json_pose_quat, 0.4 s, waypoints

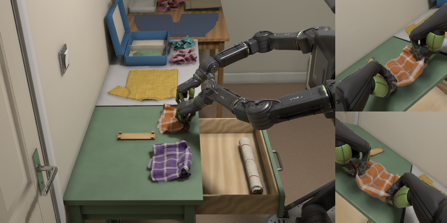R 610 -263 813, 9 17 -98, 98 16 12, 1, tips 14 36 126, 23 50 125, 6 52 126, -9 40 59, -21 39 53. L 605 -134 813, 8 -18 -98, -98 16 -11, 0, tips 13 -39 124, 24 -51 126, 6 -54 123, -10 -41 58, -22 -41 52. Base. Camera 587 1552 1828, 5 -87 -50, -100 -4 -3
{"right": {"position": [0.610, -0.263, 0.813], "rotation": [0.022, -0.639, -0.763, -0.095], "gripper": 0.001, "thumb": [0.014, 0.036, 0.126], "index": [0.023, 0.050, 0.125], "middle": [0.006, 0.052, 0.126], "ring": [-0.009, 0.040, 0.059], "little": [-0.021, 0.039, 0.053]}, "left": {"position": [0.605, -0.134, 0.813], "rotation": [0.024, 0.640, -0.762, 0.095], "gripper": 0.000, "thumb": [0.013, -0.039, 0.124], "index": [0.024, -0.051, 0.126], "middle": [0.006, -0.054, 0.123], "ring": [-0.010, -0.041, 0.058], "little": [-0.022, -0.041, 0.052]}, "base": [0.000, 0.000, 0.000]}

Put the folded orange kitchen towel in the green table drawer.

{"right": {"position": [0.610, -0.263, 0.826], "gripper": 0.000, "thumb": [0.018, 0.065, 0.114], "index": [0.020, 0.036, 0.120], "middle": [0.006, 0.041, 0.120], "ring": [-0.010, 0.041, 0.057], "little": [-0.021, 0.041, 0.052]}, "left": {"position": [0.604, -0.134, 0.825], "thumb": [0.017, -0.061, 0.115], "index": [0.020, -0.039, 0.121], "middle": [0.006, -0.047, 0.120], "ring": [-0.010, -0.043, 0.056], "little": [-0.021, -0.041, 0.051]}}
